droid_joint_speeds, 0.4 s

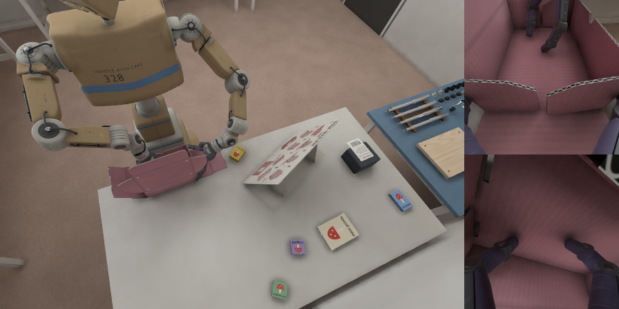R joints 76 8 -108 92 -53 -34 47, 402 -34 19, 36 21 -91, -50 87 1, 60, tips 0 -38 146, 0 38 147. L joints 42 35 -62 67 -51 27 107, 390 112 29, 3 -88 -47, -100 -3 0, 126, tips 0 93 134, 0 -92 135. Torso joints 519. Base. Camera 918 99 1023, -44 20 -88, 37 93 2

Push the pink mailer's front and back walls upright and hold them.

[0.00, 0.00, 0.00, 0.00, 0.00, 0.00, 0.00, 0.47, 0.000, 0.000, 0.000, 0.000, 0.003, -0.002, 0.00, -0.02, -0.02, -0.04, 0.01, 0.02, -0.03, 0.00, 0.000, 0.001, -0.003, 0.000, -0.003, -0.003, 0.000, 0.000, 0.000, 0.000]
